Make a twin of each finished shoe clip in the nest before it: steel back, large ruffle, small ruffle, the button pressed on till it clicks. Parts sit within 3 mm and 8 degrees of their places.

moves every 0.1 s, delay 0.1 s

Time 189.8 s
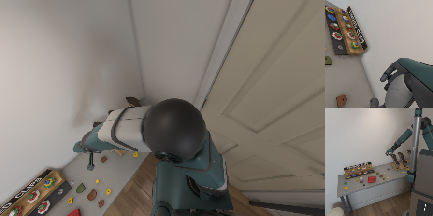C552 R406648292496599512401494510026t516518607i516576608m507543574e504541270

R500500502 B505500455
B506500445
R501500501 B507500437
B508500430
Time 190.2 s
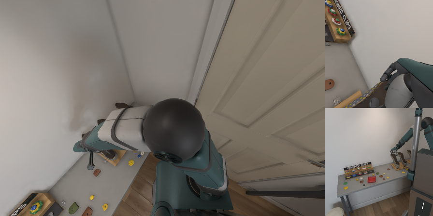C552 R406648292496599512401495510026t516518607i516576608m507543574e504541270

B509499424
B509499420
B509499418
B509499417
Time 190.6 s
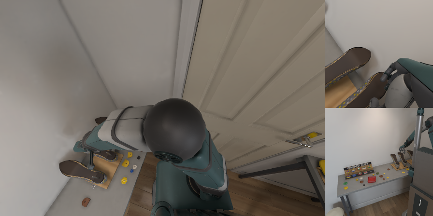C552 R406648292496599512401494510026t516518607i516576608m507543574e504541270

B510499417
B510499419
B509499424
B508499429
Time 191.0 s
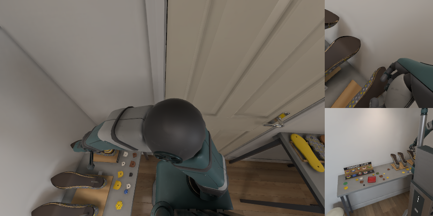C552 R406648292496599512401494510026t516518607i516576608m507543574e504541270

B507500437
B506500446
B505500455
B504500465
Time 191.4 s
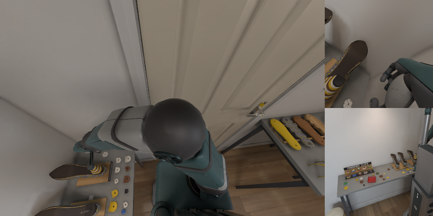C552 R406648292496599512401494510026t516518607i516576608m507543574e504541270

R500500500 B503500477
R500500499 B501500489
hold
R500499499
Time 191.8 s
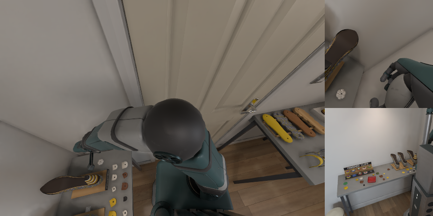C552 R406648292496599512401494510026t516518607i516576608m507543574e504541270

hold
hold
hold
R498499500
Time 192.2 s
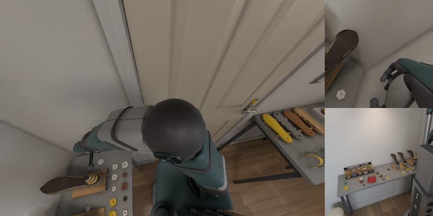C552 R406648292496599512401494510026t516518607i516576608m507543574e504541270

R496502500
R492517500500500499500
R490535500
R488549499500499499500
